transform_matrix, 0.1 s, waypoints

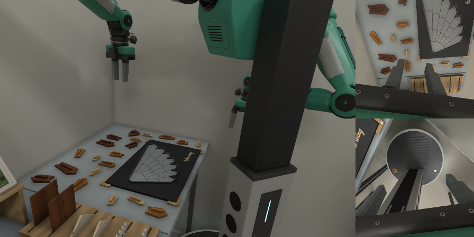R 177 -132 179, -3 15 -99, 12 -98 -16, 110. L 291 400 387, 0 0 -100, -82 -57 0, 38. Base. Camera -623 543 561, 86 -38 -34, -38 -92 7
right matrix: 0.993 0.115 -0.025 0.177 0.118 -0.981 0.154 -0.132 -0.007 -0.156 -0.988 0.179; gripper: 0.110
left matrix: 0.572 -0.820 0.004 0.291 -0.820 -0.572 -0.002 0.400 0.004 -0.003 -1.000 0.387; gripper: 0.038
base: 0.000 0.000 0.000

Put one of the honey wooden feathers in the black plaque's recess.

right matrix: 0.993 0.115 -0.026 0.176 0.118 -0.981 0.155 -0.131 -0.007 -0.157 -0.988 0.179
left matrix: 0.516 -0.856 0.004 0.287 -0.856 -0.516 -0.003 0.400 0.005 -0.002 -1.000 0.362; gripper: 0.036
base: -0.001 0.000 -0.001
